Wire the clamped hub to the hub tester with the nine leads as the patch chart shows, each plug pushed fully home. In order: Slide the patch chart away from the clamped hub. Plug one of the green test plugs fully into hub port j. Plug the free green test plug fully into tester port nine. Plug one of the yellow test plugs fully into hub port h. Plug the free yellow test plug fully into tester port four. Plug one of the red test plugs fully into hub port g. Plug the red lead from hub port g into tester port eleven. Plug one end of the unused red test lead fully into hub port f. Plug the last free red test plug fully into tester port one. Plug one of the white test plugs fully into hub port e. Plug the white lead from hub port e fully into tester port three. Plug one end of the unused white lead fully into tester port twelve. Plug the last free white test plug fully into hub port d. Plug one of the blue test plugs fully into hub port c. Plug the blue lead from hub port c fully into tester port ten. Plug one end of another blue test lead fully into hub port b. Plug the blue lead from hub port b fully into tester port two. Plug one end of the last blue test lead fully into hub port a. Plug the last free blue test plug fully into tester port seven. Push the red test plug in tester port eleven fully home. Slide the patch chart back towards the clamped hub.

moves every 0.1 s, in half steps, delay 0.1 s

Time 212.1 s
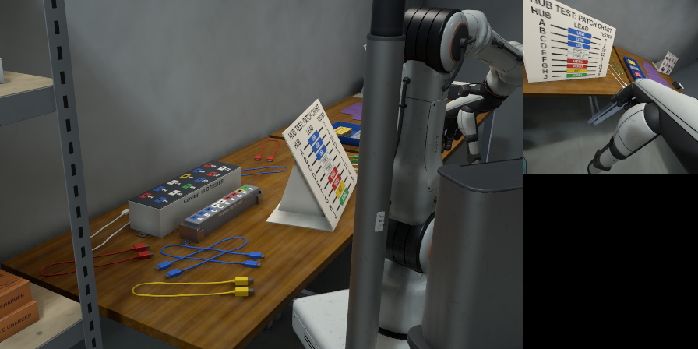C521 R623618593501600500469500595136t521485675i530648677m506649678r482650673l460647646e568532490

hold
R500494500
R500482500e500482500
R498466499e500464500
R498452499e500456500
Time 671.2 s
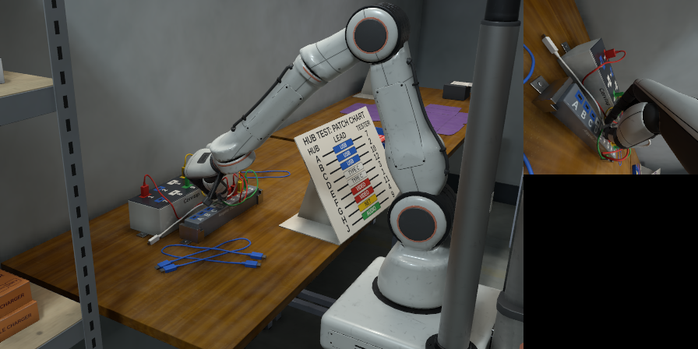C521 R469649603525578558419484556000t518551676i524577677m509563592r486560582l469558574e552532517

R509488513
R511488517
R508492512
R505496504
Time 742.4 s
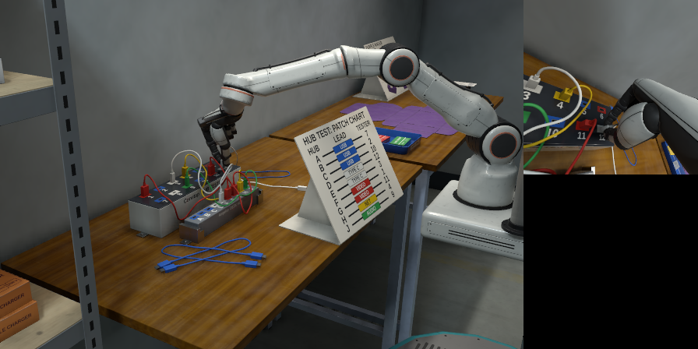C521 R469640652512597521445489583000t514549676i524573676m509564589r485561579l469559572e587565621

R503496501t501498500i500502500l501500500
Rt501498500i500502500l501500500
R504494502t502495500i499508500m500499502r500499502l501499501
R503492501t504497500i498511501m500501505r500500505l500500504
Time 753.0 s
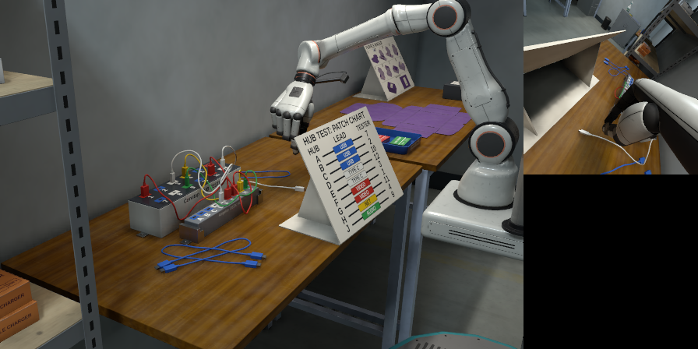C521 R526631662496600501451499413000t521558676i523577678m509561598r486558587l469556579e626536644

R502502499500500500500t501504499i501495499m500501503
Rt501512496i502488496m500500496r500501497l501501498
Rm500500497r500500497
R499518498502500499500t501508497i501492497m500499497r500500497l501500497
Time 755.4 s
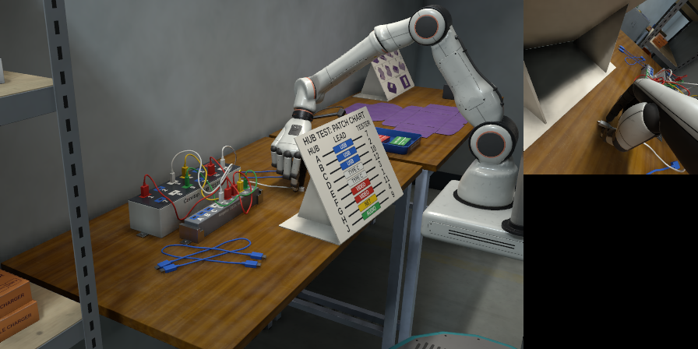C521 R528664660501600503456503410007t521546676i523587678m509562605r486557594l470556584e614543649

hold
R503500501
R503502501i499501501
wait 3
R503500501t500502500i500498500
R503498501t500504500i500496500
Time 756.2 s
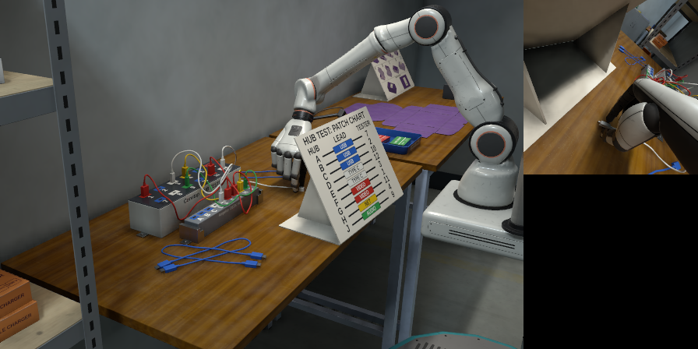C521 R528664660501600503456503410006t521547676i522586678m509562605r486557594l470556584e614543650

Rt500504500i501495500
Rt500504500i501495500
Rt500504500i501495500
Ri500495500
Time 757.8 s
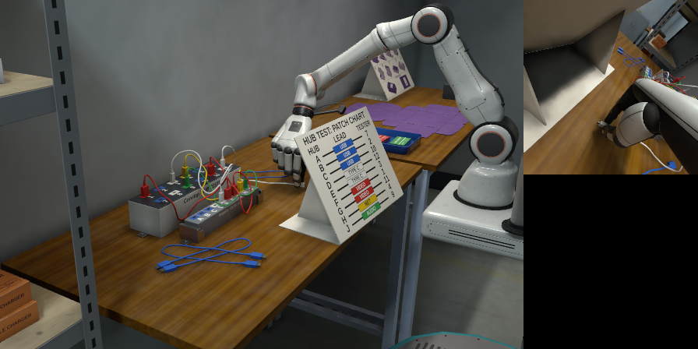C521 R528660660501600503456504410000t521553676i524578679m509562593r486558582l469558574e616542649

Rm500501497r499502498l500501498
hold
R502492499m500502498r499502499
R502480499
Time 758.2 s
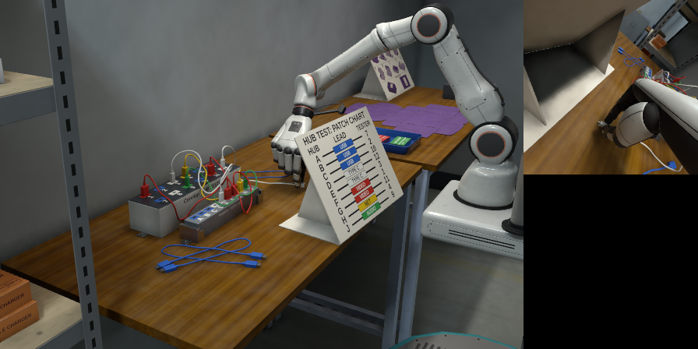C521 R528660660501600503456504410000t521553676i524578679m509564590r485560580l469559573e616542649

R498458501498502501500
R495430503498506501500
R491408504496510501500
R486392504494512502500
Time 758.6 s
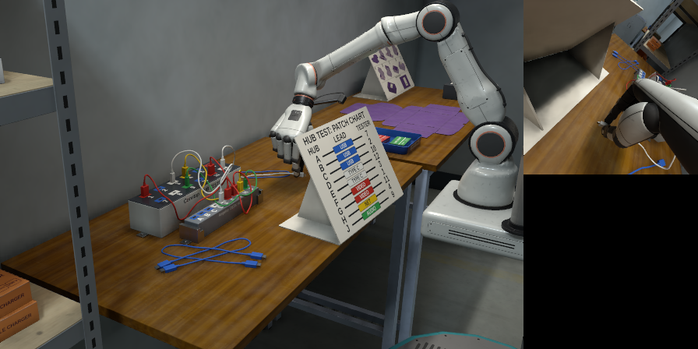C521 R527646661500600502452502412000t521553676i524578679m509565589r485561580l469559573e621539647

R484388505494514502500
R484390505494514502500t502513496i501486495r500501499
R486394504494514502500
R488406503495512503500
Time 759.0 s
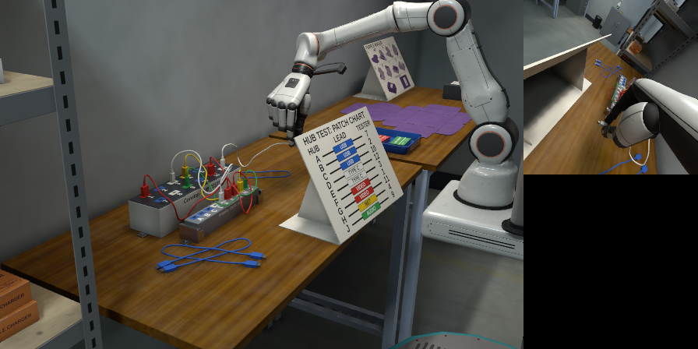C521 R523623662499600497443497418000t522553676i523578678m509565589r486561580l469559572e626536644

R489420502495510503500
R494442502497508502500
R497464502498504501500
R501484502
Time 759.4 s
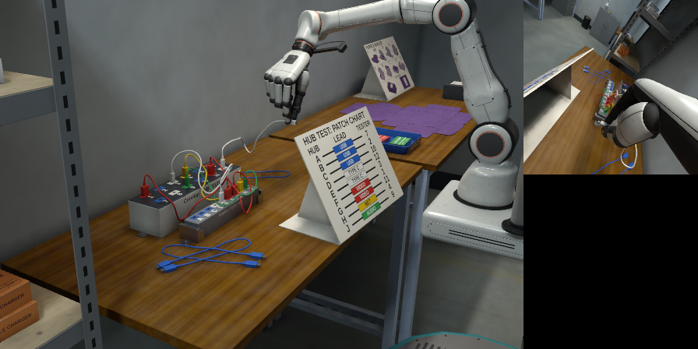C521 R521609662497600495438494421000t522553676i523578678m509565589r486561580l469559572e628535643

hold
hold
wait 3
R502500499
hold
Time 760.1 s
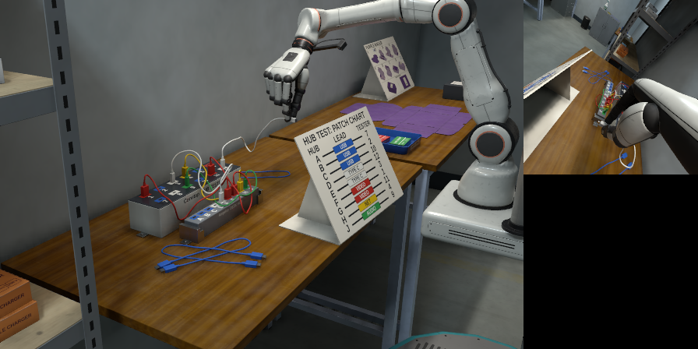C521 R521609662497600495439494421000t522553676i523578678m509565589r486561580l469559572e628535644

hold
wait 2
B500502500
B500510500
B501521500
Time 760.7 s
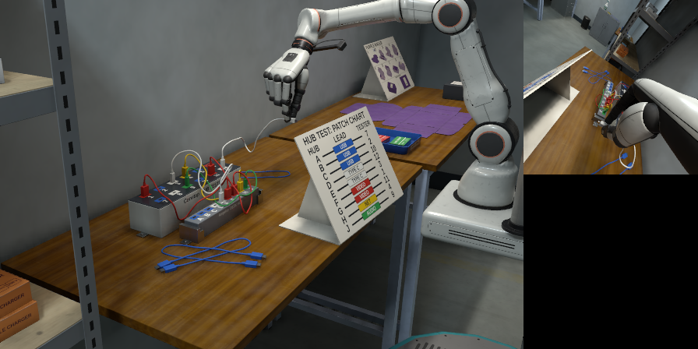C521 R520609661497600495439494421000t522553676i523578678m509565589r486561580l469559572e627535642

R501498494 B501531500
B501541500
B501550500
B502556501
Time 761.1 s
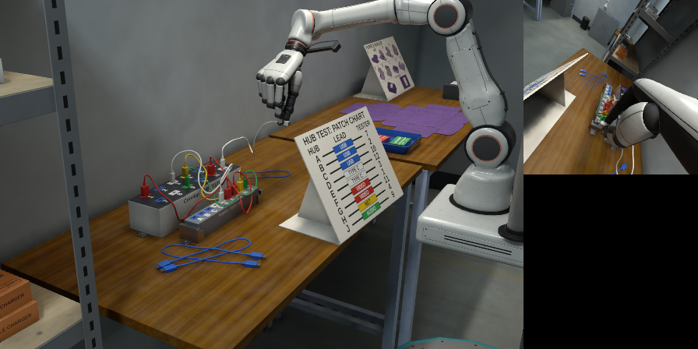C521 R512609649496600495439494421000t522553676i523578678m509565589r486561580l469559572e618535628

B502561501
B502564500
B502566500
B502567500
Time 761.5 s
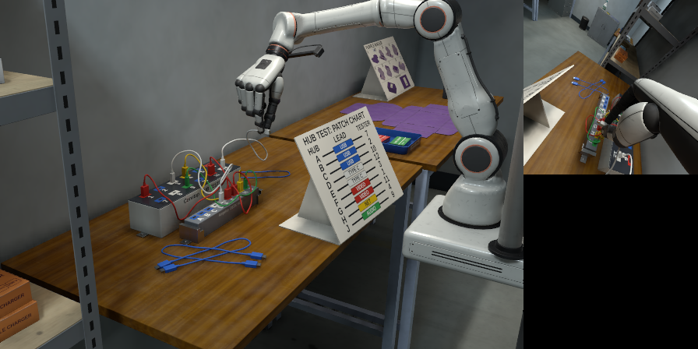C521 R497609626497600495439494421000t522553676i523578678m509565589r486561580l469559572e602535605

B502564501
B502561501
B502556500
B502550500
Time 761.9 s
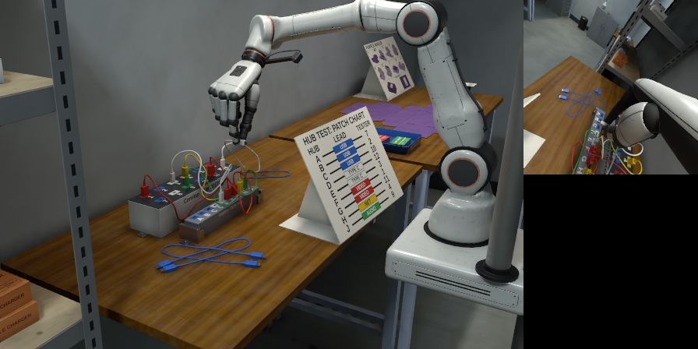C521 R481609603497600495439494421000t522553676i523578678m509565589r486561580l469559572e587535582

B501541500
R505498504498500501500 B501532500
B500521500
B500510500
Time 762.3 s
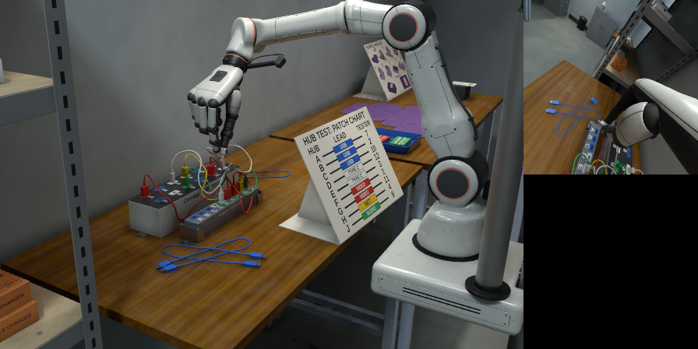C521 R472609589497600495439494421000t522553676i523578678m509565589r486561580l469559572e579535571

hold
hold
hold
hold
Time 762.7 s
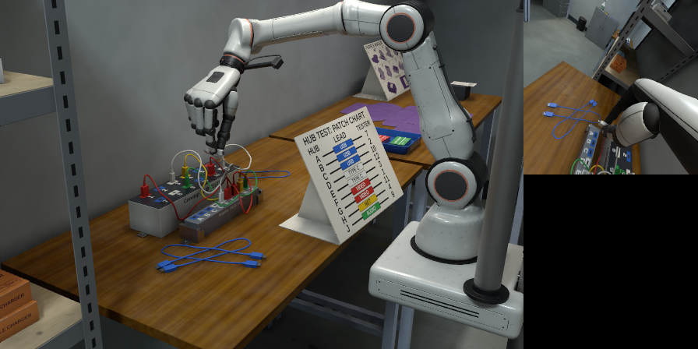C521 R471609588497600494439494421000t522553676i523578678m509565589r486561580l469559572e579535570

R502474499
R502450496503502501500
R500440488507508500500
R495456482509512499500
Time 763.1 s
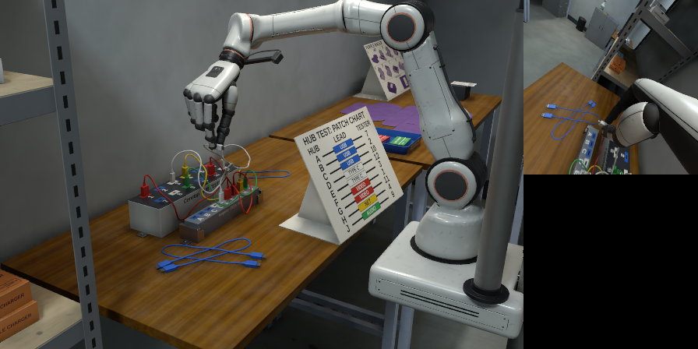C521 R471603587496600496438495422000t522553676i523578678m509565589r486561580l469559572e580534568

R497522485508510502500
R501592490505508508500
R504630495502504511500t500513496
R505636497502502513500
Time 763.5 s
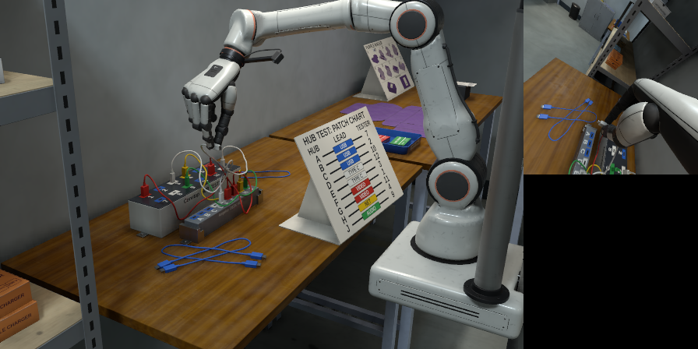C521 R470612585494600501432497427000t522553676i523578678m509565589r486561580l469559572e583533566

R505636497502502513500
R505632497503502512500
R504606499
R504576499502500506500
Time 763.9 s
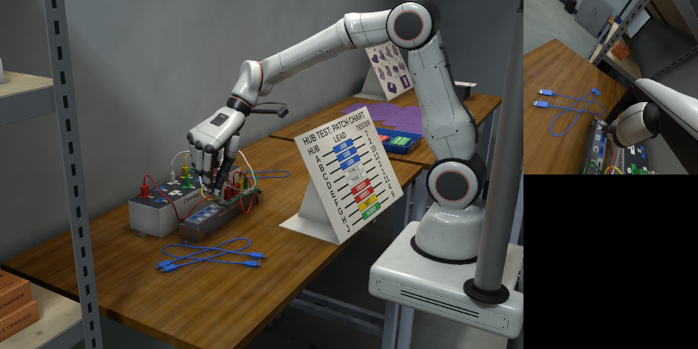C521 R469641584487599503432493427000t522553676i523578678m509565589r486561580l469559572e579534568

R504538499
hold
hold
R503498501
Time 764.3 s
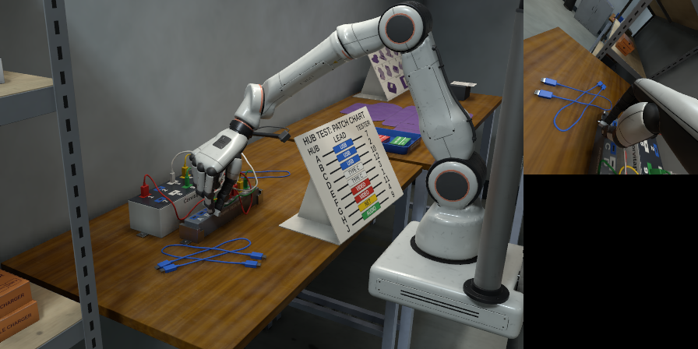C521 R470648584485599503432492427000t522553676i523578678m509565589r486561580l469559572e578535569

R503502501
R503508501500498500500
R504516502498494501500
R502520503497494499500
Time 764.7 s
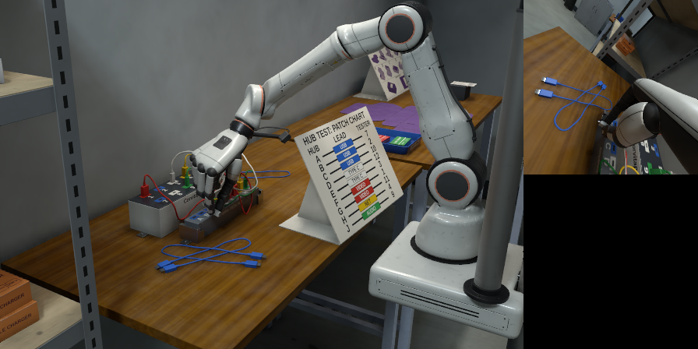C521 R470649584484599503433492426000t522553676i523578678m509565589r486561580l469559572e576536570

R502522503496496498500
R501518502498498497500
R501516502498500497500
R498516501497500495500
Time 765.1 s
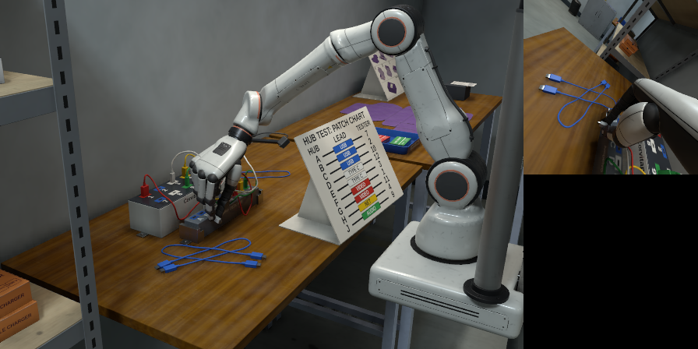C521 R470654585486599501435491425000t521553676i523578678m509565589r486561580l469559572e573538572

R498514504496500493500
R498514504495500492500
R498514504495500492500
R498512504496500493500
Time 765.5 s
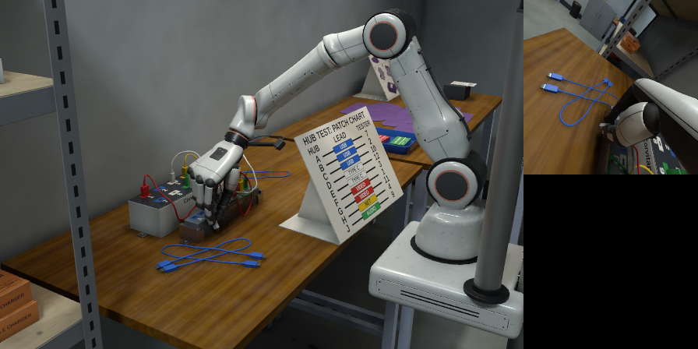C521 R469658585492600497434492425000t521553676i523578678m509565589r486561580l469559572e568541574

R498508501494500494500
R503504498
R511500495
R516496492
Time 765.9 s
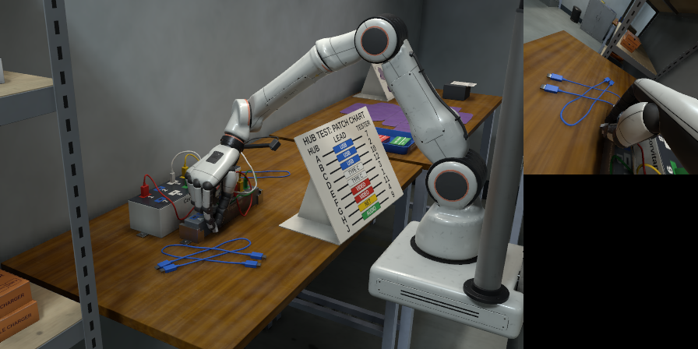C521 R469660585495600494434492425000t521553676i523578678m509565589r486561580l469559572e567542576

R518490491
R512474492
R507454496
R496430498502504499500
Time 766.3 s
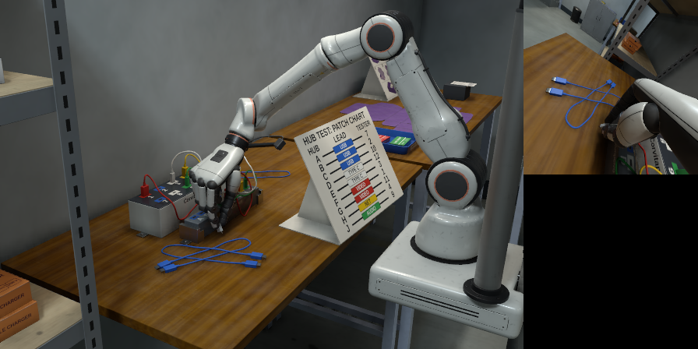C521 R472656583495600494434492425000t521553676i523578678m509565589r486561580l469559572e571539573

R484416498502508499500
R458408499503514498500
R435408502505522497500
R420406502505526497500
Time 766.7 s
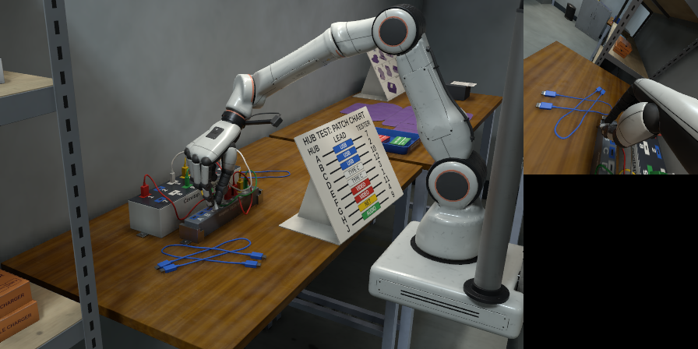C521 R465638583496600496428494431000t521553676i523578678m509565589r486561580l469559572e574537569

R422412501506528498500
R433424503507534500500
R449440510506542501500
R471464514504550502500
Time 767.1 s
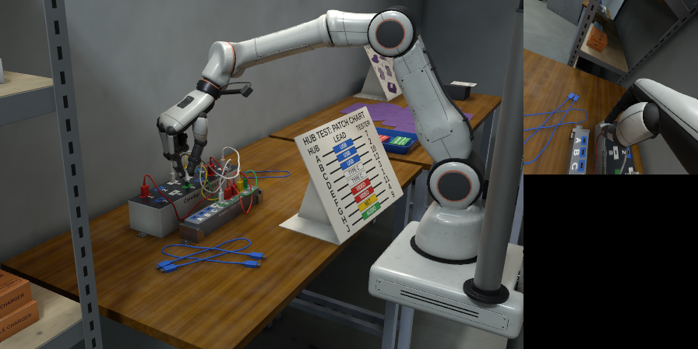C521 R449620584498600501413499450000t521553676i523578678m509565589r486561580l469559572e571537567

R489488517504556502500
R500500519505556504500
R500500519507554503500
R499500517506552501500
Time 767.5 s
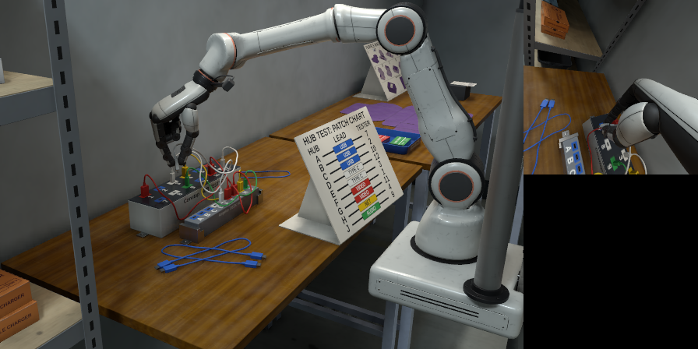C521 R446617588499600503401499489000t521553676i523578678m509565589r486561580l469559572e576534563

R501502516506548501500
R507504517508546502500
R514510517513542498500t502514495i502487495
R526524519524534496500
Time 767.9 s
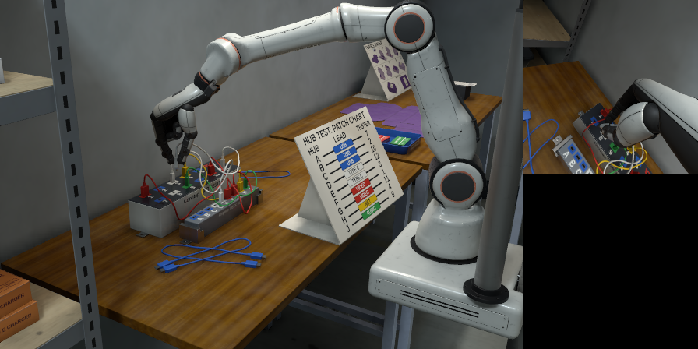C521 R446618592500600507403498525000t521553676i523578678m509565589r486561580l469559572e578534559

R539536520530526495500
R548542519534524494500
R552546521538522489500
R556552523541522485500
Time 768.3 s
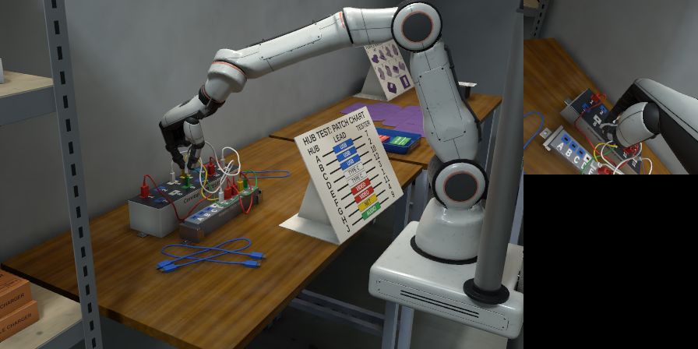C521 R454625597506596526411494544000t521553676i523578678m509565589r486561580l469559572e579533556

R556556523541520485500
R553564523539518486500
R546570520533516485500
R529562512521510489500
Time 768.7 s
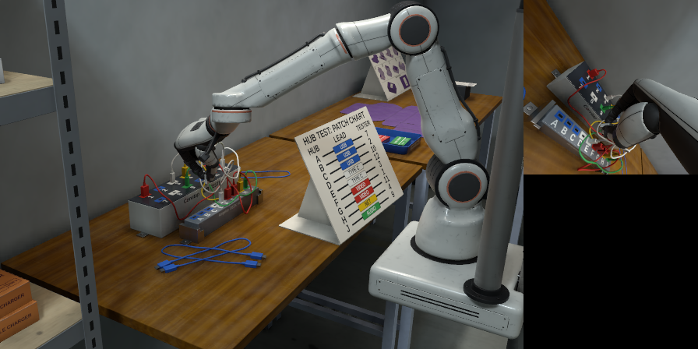C521 R465637602520585549417488555000t521553676i523578678m509565589r486561580l469559572e572536553

R515546505t502512496i503486495
R508524502
R506508501
R506500501
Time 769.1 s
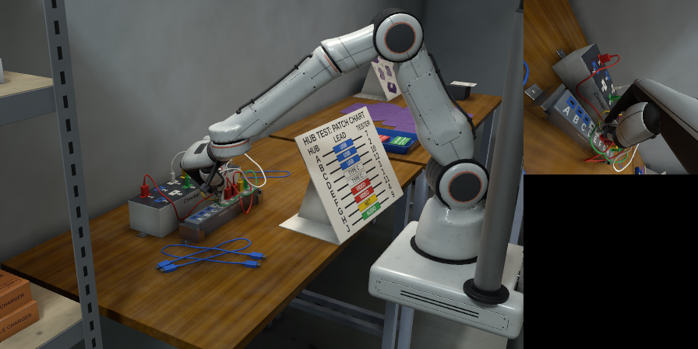C521 R467645604525581554418487556000t521553676i524578678m509565589r486561580l469559572e568538553

hold
hold
hold
R504496502
hold
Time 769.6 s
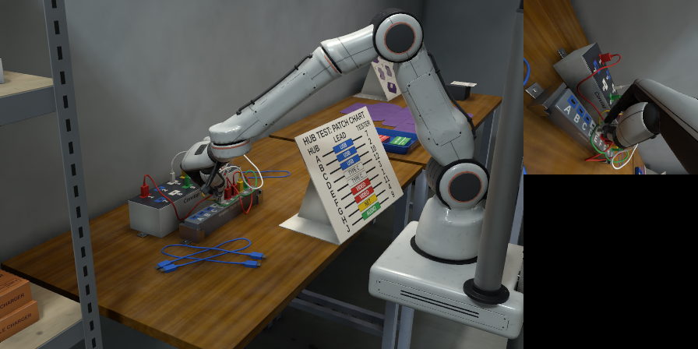C521 R468645604525581554418488556000t521553676i524578678m509565589r486561580l469559572e568538553

hold
hold
R501498494
R500500488
R499500484
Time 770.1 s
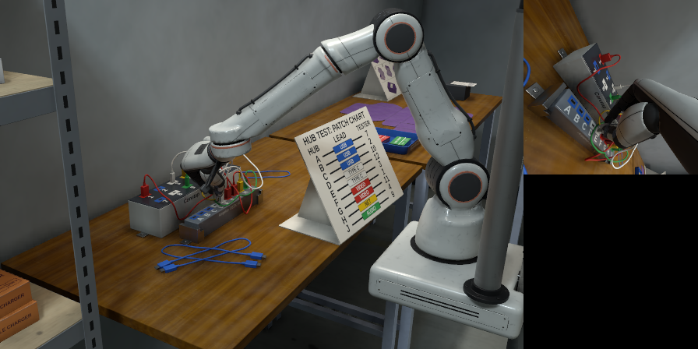C521 R467645603525581554418488556000t521553676i524578678m509565589r486561580l469559572e568538552

R499500484
R501498490
hold
hold
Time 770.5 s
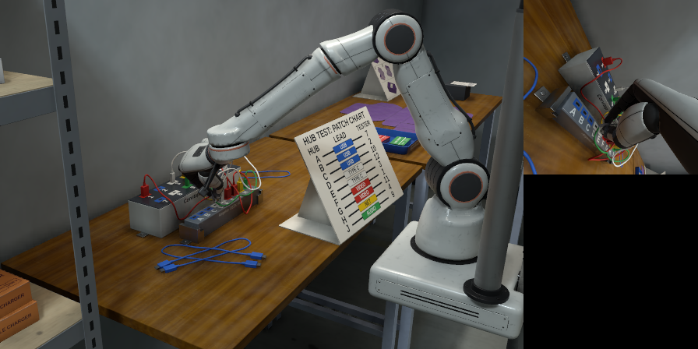C521 R467645600525581554418488556000t521553676i524578678m509565589r486561580l469559572e568538551

R506508501
R507514503
R509512506
R510504512
R512500514
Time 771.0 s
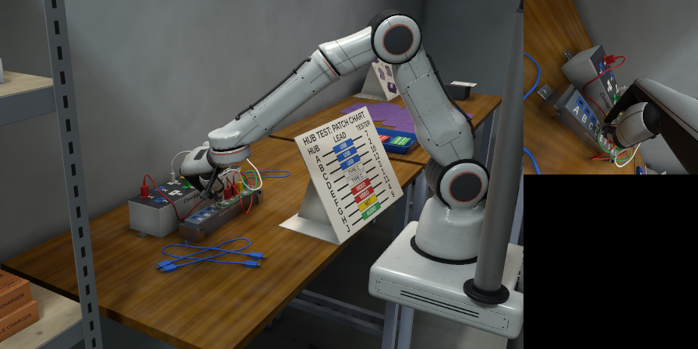C521 R468648601525581554418488556000t521553676i524578678m509565589r486561580l469559572e567538552

R512498514
R504496507
R497494499
R492490491
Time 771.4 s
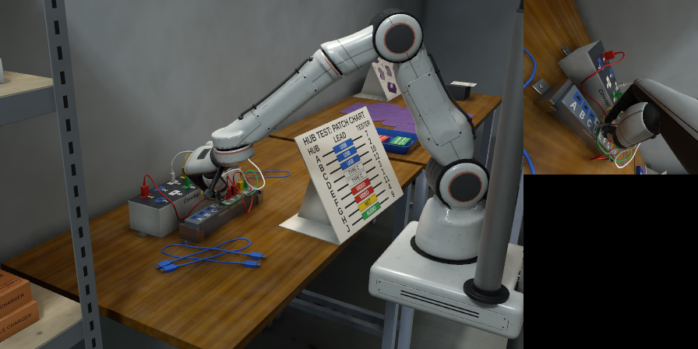C521 R469648603525581554418488556000t521553676i524578678m509565589r486561580l469559572e568538552

R491490489
R493492493
hold
hold
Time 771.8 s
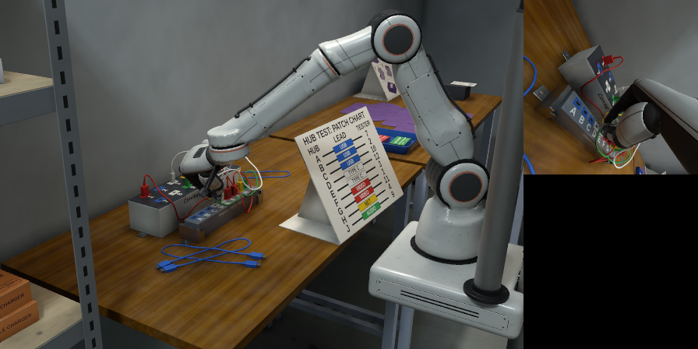C521 R467646601525581554418488556000t521553676i524578678m509565589r486561580l469559572e567538552

hold
R505496504493502504500
R507496507485502510500
R510496512478504514500
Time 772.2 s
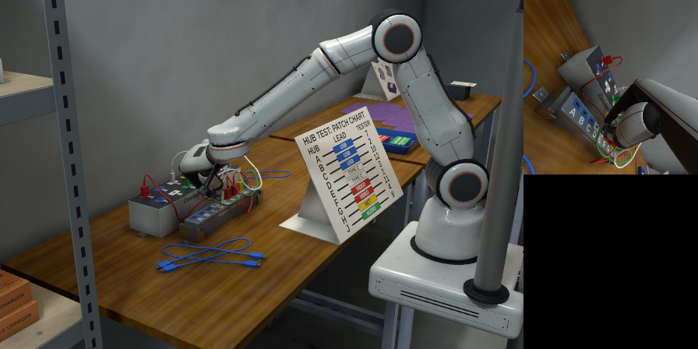C521 R467646602523584549419488558000t521553676i524578678m509565589r486561580l469559572e569537553

R510494515473506518500
R510494515470506520500
R510496515471504521500
R509498511479502516500
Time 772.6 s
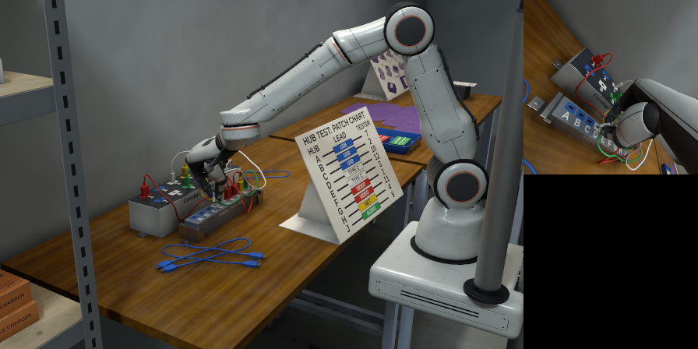C521 R468647604512595530423490563000t521553676i524578678m509565589r486561580l469559572e577534556

R507500507488502510500
R504506502
R501506502
R504506502
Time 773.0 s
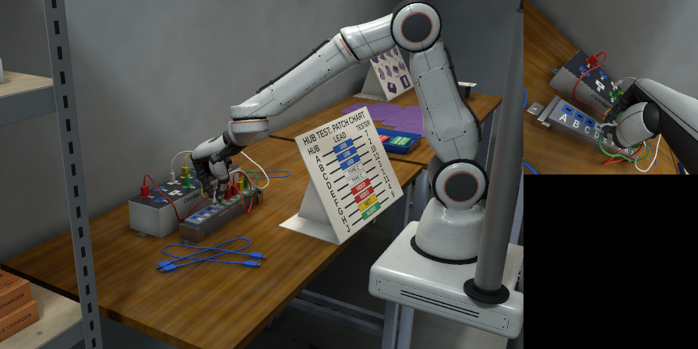C521 R468648604508597525424490564000t521553676i524578678m509565589r486561580l469559572e579533557

R505504504
R505504504502500499500
R505504504505500497500
R499506496517500489500
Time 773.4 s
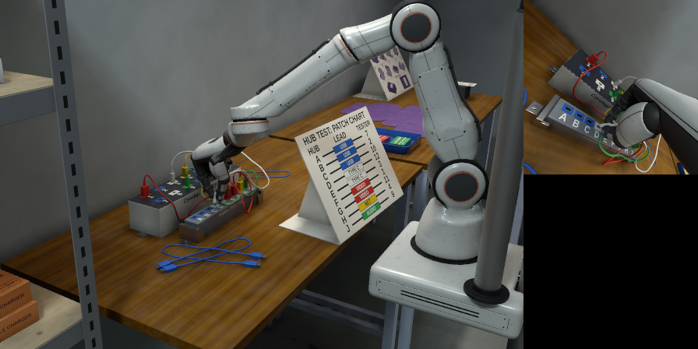C521 R469648605508596526424489564000t521553676i524578678m509565589r486561580l469559572e578533557

R494508487527500482500
R492508484528500481500
R496506486523500487500
R497504492513500494500
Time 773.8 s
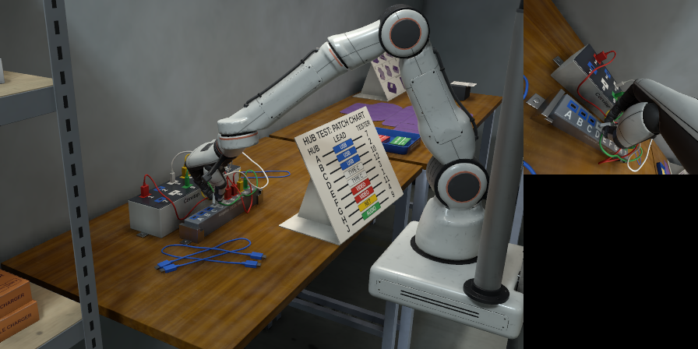C521 R467649603519589543422487562000t520553676i524578678m509565589r486561580l469559572e570537554

R501502497505500497500
hold
hold
R504502502493502504500
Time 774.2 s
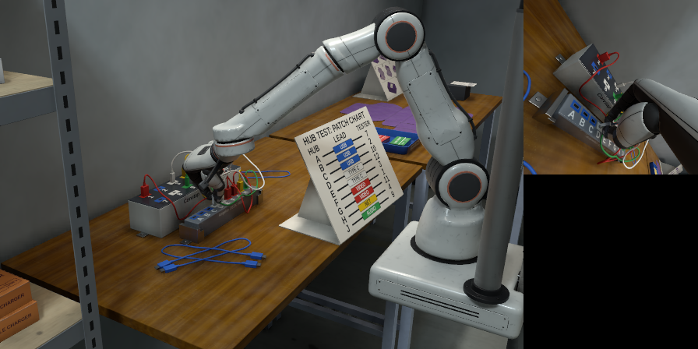C521 R467649603520587545422486561000t520553676i524578678m509565589r486561580l469559572e569537554

R505502504488504508500
R507502507485506510500
R506502506482506512500
R506504506482506509500
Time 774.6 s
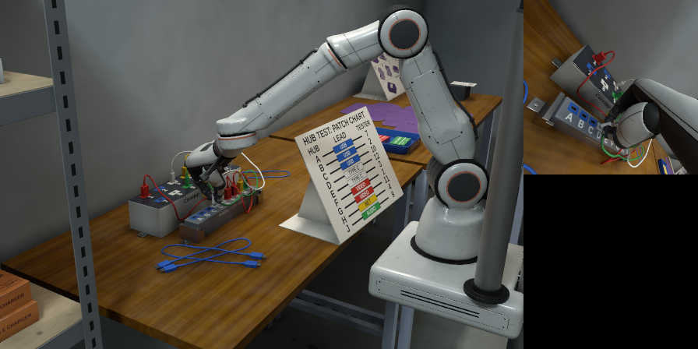C521 R467649603515593534425487566000t519554676i524578678m509565589r486561580l469559572e573536555

R506504506484506508500
hold
R504504499
hold
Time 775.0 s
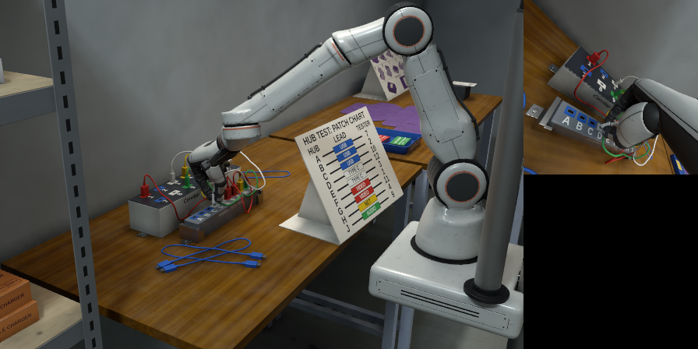C521 R467649603512595528428489568000t519554675i524578678m509565589r486561580l469559572e574535556

hold
R505508497t505515495i502483493m500499500
R504510495501500502500t506526491i504472488m500499501r500500501l501500501
R506512494t507531487i505467484
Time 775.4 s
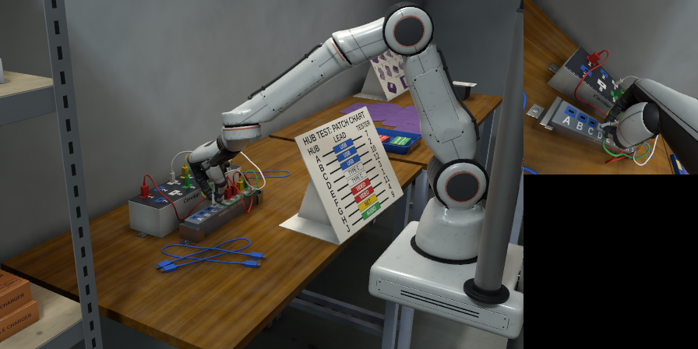C521 R467649603511595528428488568000t518554675i524578678m509564590r486561580l469559572e574535556

R506512494t508531487r499500500
R505514497i506466484m500500499r500500499l500500499
R505516497500500500500
R505516497
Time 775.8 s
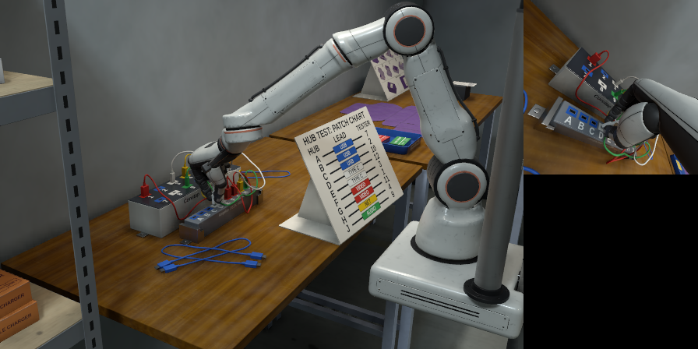C521 R467650603510595529428487568000t517556675i523578678m509564589r486561580l469559572e574535556

hold
R506514498
hold
Rt510531487i507464482
R508516497t510532486i507462481
R508518497t511532486
